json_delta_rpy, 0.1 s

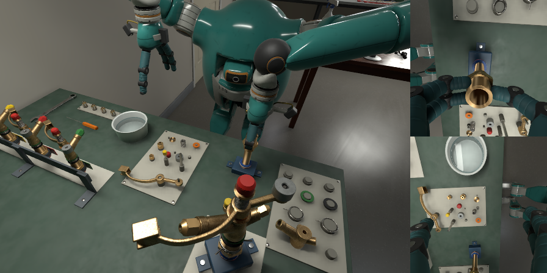R 418 -163 248, -1 0 -100, -100 -1 1, 126, tips 0 -75 146, 12 74 147, -12 74 147. L 445 139 134, -2 -1 -100, 100 1 -2, 23, tips 0 23 129, 12 -17 131, -12 -19 131. Base. Camera 881 174 537, -67 -27 -69, -39 92 2

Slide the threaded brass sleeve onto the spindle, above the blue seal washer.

{"left": {"position": {"x": 0.0, "y": -0.1, "z": -16.8}, "grip": 0.07}}
